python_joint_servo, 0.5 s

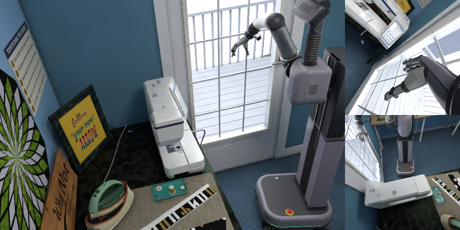R joints 154 -11 -76 122 -109 70 76, 319 -396 377, 0 0 -100, 100 0 0, 78, tips 13 -10 103, 16 89 104, 3 72 103, -11 76 103. Torso joints 779. Base. Camera 627 1314 1127, 8 -82 -57, -99 -3 -10
arm.servo_j([2.689, -0.199, -1.327, 2.124, -1.911, 1.221, 1.335])
arm.gripper.move(0.078)
arm.move_thumb(0.013, -0.010, 0.103)
arm.move_index(0.016, 0.089, 0.104)
arm.move_middle(0.003, 0.072, 0.103)
arm.move_ring(-0.011, 0.076, 0.103)
torso.move(0.779)
base.move(0.000, 0.000, 0.000)

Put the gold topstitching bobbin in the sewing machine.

arm.gripper.move(0.061)
arm.move_index(0.014, 0.089, 0.104)
arm.move_middle(0.005, 0.036, 0.063)
arm.move_ring(-0.009, 0.033, 0.056)
